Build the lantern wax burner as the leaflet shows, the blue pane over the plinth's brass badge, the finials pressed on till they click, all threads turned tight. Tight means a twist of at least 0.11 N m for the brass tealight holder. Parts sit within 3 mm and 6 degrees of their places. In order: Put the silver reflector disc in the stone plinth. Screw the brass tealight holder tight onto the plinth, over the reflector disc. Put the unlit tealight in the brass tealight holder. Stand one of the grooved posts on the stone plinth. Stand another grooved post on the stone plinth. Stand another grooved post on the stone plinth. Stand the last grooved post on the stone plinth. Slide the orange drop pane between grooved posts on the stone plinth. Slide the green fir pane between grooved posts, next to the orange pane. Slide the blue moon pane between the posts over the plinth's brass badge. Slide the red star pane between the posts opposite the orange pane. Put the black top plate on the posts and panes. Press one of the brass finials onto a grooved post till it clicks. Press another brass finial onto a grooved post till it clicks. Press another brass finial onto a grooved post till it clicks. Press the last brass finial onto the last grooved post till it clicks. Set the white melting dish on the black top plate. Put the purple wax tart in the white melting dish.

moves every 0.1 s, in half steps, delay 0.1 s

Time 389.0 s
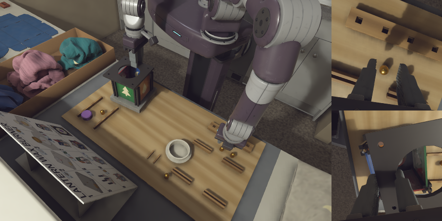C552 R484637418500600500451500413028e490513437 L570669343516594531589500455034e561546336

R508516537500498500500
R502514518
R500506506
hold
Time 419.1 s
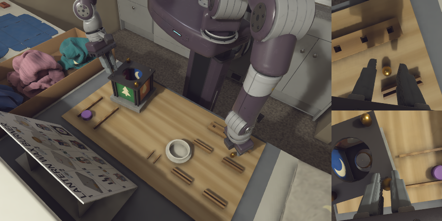C552 R460638404527594480440500420016e465522442 L580669336531594514539500408034e561547341

hold
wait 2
R501500503
R502504501
R504508499
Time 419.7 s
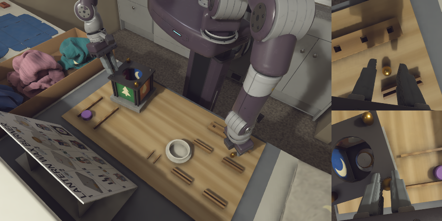C552 R461639405527594480440500420016e464523442 L580669336531594514539500408034e561546342

R504508499
R503508499
R500508500
R499508502
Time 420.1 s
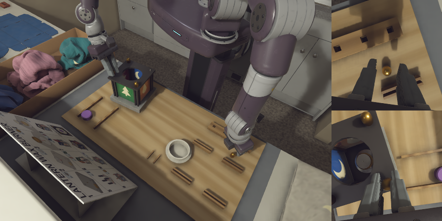C552 R461642404528594480440501420016e464524440 L580669336531594514539500408034e561547342

R501508504
hold
hold
hold
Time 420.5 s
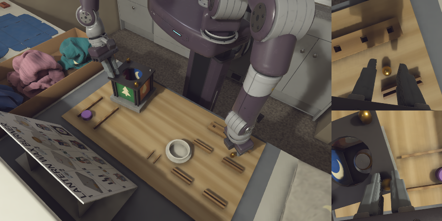C552 R461643404528594480440500420016e464526440 L580669336531594514539500408034e561546342

R501500503
R501502503
R499504502
R501506503
R501510503
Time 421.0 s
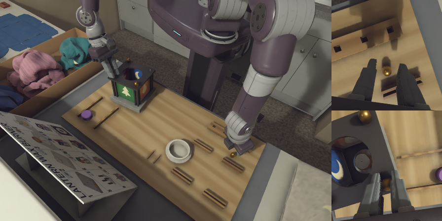C552 R461644404528594480440500420016e464526440 L580669336531594513539500408034e561546342

R502514501
R502518501
hold
hold
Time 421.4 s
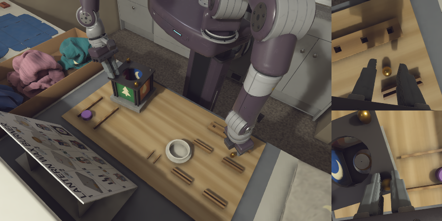C552 R461644404527594480440500420016e464527439 L580669336531594513539500408034e561547341

R502514501
R501510503
R501506503
R501504503
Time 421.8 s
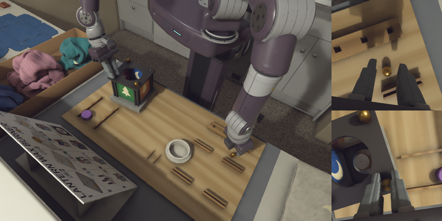C552 R461644404527594480440500420016e464527439 L580669336531594513539500408034e561547341

R501502503
hold
hold
R501498503
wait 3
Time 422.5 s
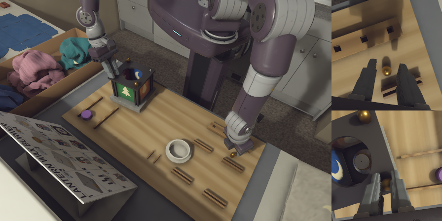C552 R461644404527594480440500420016e464526440 L580669336531594514539500408034e561547342

R501498503500500500513 L501512498
L500528494
L499534496
R499496502 L498532499
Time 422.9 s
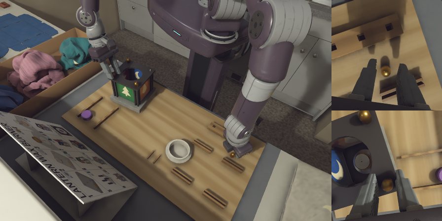C552 R461644404527594480440500420029e464526440 L580672335531594514540500408034e561550340

R499476504 L499524502
R499456508 L501514504
R493456519
R483468534503500503500 L501500503500500500474
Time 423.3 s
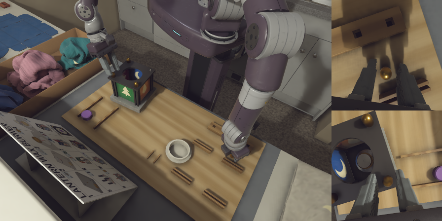C552 R461638405527594480440500420029e465522441 L580678335531594514539500408034e561555340

R465478562505500508500
R450482586509500512500
R442486600512500515500 L499498502
R439488605514500516500
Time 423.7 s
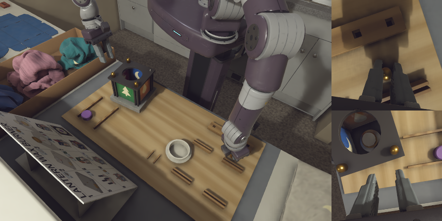C552 R452633419521596484440500420029e464516449 L580678335532594514539500408017e561555339

R438492607515498518500
R436494607517498519500
R439498605515500518500 L499490502
R439502605513500517500 L499482504
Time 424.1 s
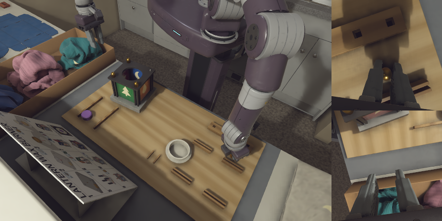C552 R438631441509599493440499420029e460512460 L580678335531594514540500408017e561556339

R447508594512500513500 L488476509
R458510576509500510500 L475470516
R473510546506500506500 L445462535
R488510521 L417454553
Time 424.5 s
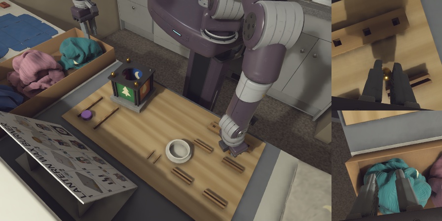C552 R428633458501600498440499420029e455512469 L576672337532594513539500408017e558551341

L405452563
L404452572
L406454577
L407456581
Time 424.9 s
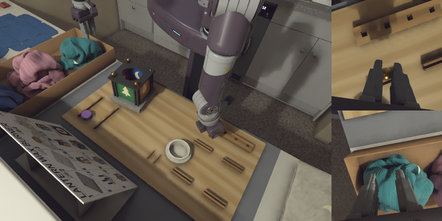C552 R427634459500600500440500420029e454513470 L555662351532594513539499408017e540540349

L408458584
L410460584
L414462586502500501500
R501498503 L417462589
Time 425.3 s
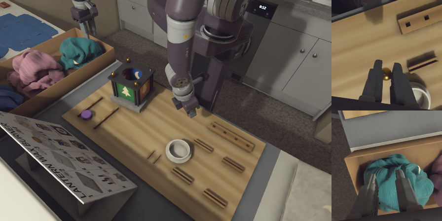C552 R427634459500600500440500420029e454513470 L534653368532594512539499408017e521531362

L420462592
L421462595
L422464597
L424466600504498501500
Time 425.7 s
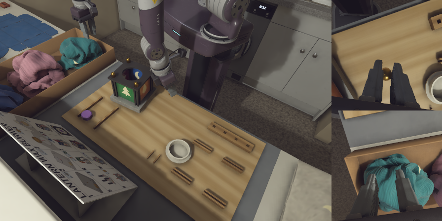C552 R427634460500600500440500420029e454513470 L518646386532594511539498408017e505523382

L427468601
L432470601
L445480588
L460490570
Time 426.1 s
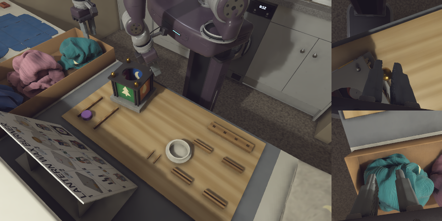C552 R427634460500600500440500420029e454513470 L501638410532594512539498408017e500517402

L478498543
L489502517
L497502503
hold
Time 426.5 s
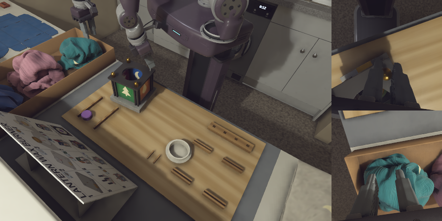C552 R427634460500600500440500420029e454513470 L497638418532594514539500408017e499518410

L502498501
hold
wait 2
R503498497 L503500499
L505500498
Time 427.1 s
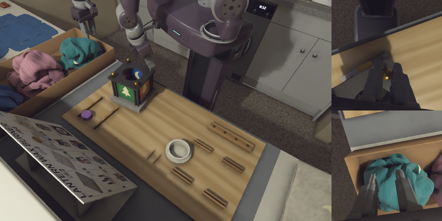C552 R427634460500600500440500420029e454513470 L496638418532594514539500408017e499518410

hold
R504498499
hold
hold
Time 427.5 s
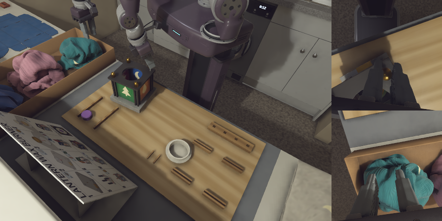C552 R427634459500600500440500420029e454513470 L497638418532594514539500408017e499518409

L503500499
L504506501
L504510501
L504510501
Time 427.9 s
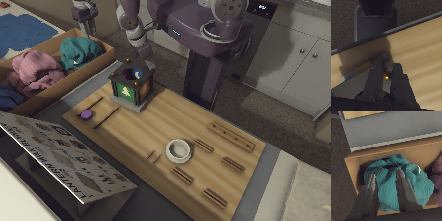C552 R427634459500600500440500420029e454513470 L497639418532594514539500408017e499519409

L504508499
L504508499
L504508499
L503508499
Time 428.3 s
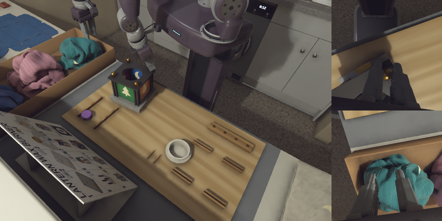C552 R427634459500600500440500420029e454513470 L497641418532594514539500408017e497520410

hold
hold
L502500501
hold
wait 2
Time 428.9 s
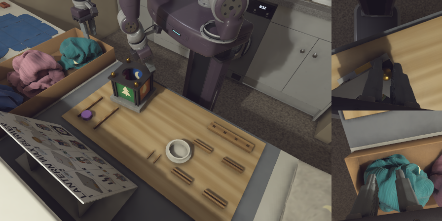C552 R427634459500600500440500420029e454513470 L497642418532594514539500408017e497522410

L503502499
L504504499
L504508501
L504512499
L506514500
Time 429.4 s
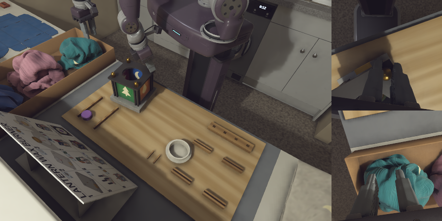C552 R427634459500600500440500420029e454513470 L497643418532594514539500408017e496522410

L506516500
hold
L504512499
L504508499
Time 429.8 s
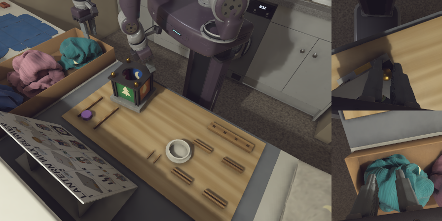C552 R427634459500600500440500420029e454513470 L497643418532594514539500408017e496522409

L504504499
L503500499
hold
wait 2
L503498499
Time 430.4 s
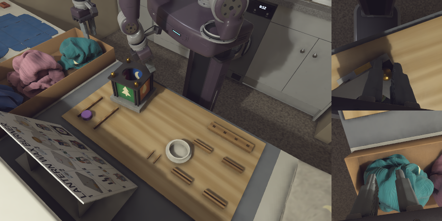C552 R427634459500600500440500420029e454513470 L497643418532594514539500408017e496522409

hold
hold
L502498501500500500513
hold
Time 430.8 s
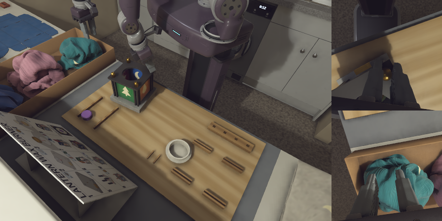C552 R427634459500600500440500420029e454513470 L497643418532594514539500408017e496522409

hold
hold
hold
L503480499
L503458499
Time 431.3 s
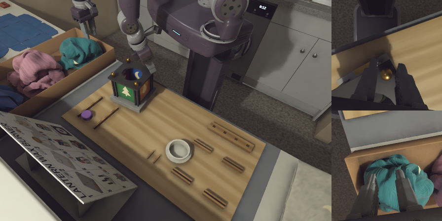C552 R427634459500600500440500420029e454513470 L497643418532594514539500408030e496522410

L505458491499498502500
L512470479499496502500
L519486454499494504500
L525502430498492506500
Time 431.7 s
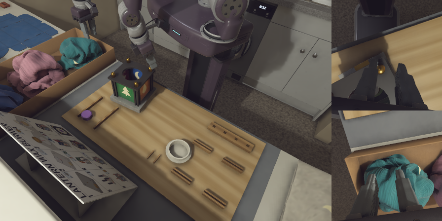C552 R427634459500600499440500420029e454513470 L498635414530594514541501409030e501515408

L534518410495486507500
L542528396492482510540
L544536388491478512540
L543540388489476513540
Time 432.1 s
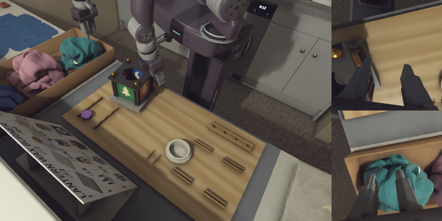C552 R427634459500600500440500420029e454513470 L505639394522596515551501414063e505516393

L542542390487476512524
L539544391486476514500
L539548393484476514500
L539550391485476512500
